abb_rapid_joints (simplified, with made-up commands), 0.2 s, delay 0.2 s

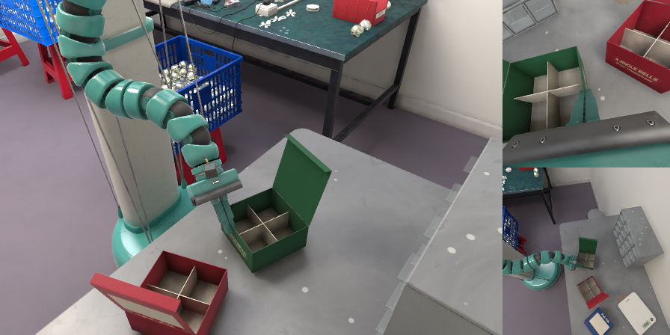R joints -4 -4 10 27 -7 -20 -142, 569 -284 60, 64 -27 -72, -39 -92 0, 1. Torso joints 838. Camera 951 -723 728, -45 62 -65, 81 59 0
MoveAbsJ [-3.7,-3.7,9.5,27.3,-7.0,-20.3,-141.8], v10, fine, tool0;
g_MoveTo 0.9;
Set_torso [838.1];

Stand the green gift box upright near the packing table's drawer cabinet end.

MoveAbsJ [-2.7,-3.9,10.8,28.9,-4.3,-22.0,-142.2], v40, fine, tool0;
g_MoveTo 1.8;
